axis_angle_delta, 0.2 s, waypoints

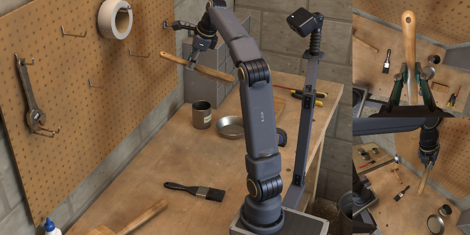R 469 -269 428, 41 0 -91, 35 -93 15, 18. Camera -180 1022 1184, 40 -73 -56, -89 -46 -4

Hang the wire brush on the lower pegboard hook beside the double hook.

position: 3.1 1.6 2.0; rotation: -0.63 0.61 0.48 0.1; gripper: 0.0
